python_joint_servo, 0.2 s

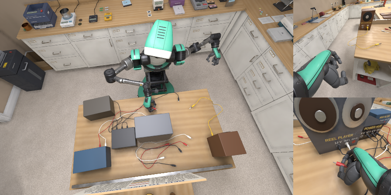R joints 127 51 -94 119 65 -77 122, 585 -94 59, 25 47 -85, 80 -60 -10, 0, tips 18 35 106, 18 57 108, 7 44 65, -9 40 58, -21 41 53. L joints 146 137 -63 131 107 -102 41, 251 453 147, 27 -39 -88, -82 -57 0, 15, tips 17 -26 106, 17 -68 108, 6 -43 74, -10 -40 66, -21 -39 60. Torso joints 104. Base. Camera 968 -143 1110, -43 0 -90, 10 99 -5
right.servo_j([2.221, 0.883, -1.649, 2.084, 1.134, -1.343, 2.124])
right.gripper.move(0.000)
right.move_thumb(0.018, 0.035, 0.106)
right.move_index(0.018, 0.057, 0.108)
right.move_middle(0.007, 0.044, 0.065)
right.move_ring(-0.009, 0.040, 0.058)
right.move_little(-0.021, 0.041, 0.053)
left.servo_j([2.541, 2.398, -1.095, 2.294, 1.873, -1.773, 0.714])
left.gripper.move(0.015)
left.move_thumb(0.017, -0.026, 0.106)
left.move_index(0.017, -0.068, 0.108)
left.move_middle(0.006, -0.043, 0.074)
left.move_ring(-0.010, -0.040, 0.066)
left.move_little(-0.021, -0.039, 0.060)
torso.move(0.104)
base.move(0.000, 0.000, 0.000)

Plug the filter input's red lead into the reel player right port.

right.servo_j([2.234, 0.894, -1.643, 2.093, 1.143, -1.459, 2.248])
right.move_thumb(0.021, 0.059, 0.090)
right.move_index(0.023, 0.034, 0.090)
right.move_middle(0.007, 0.045, 0.063)
right.move_ring(-0.010, 0.041, 0.057)
right.move_little(-0.021, 0.041, 0.052)
left.servo_j([2.541, 2.397, -1.092, 2.293, 1.874, -1.774, 0.714])
left.move_thumb(0.016, -0.026, 0.106)
left.move_ring(-0.010, -0.040, 0.065)
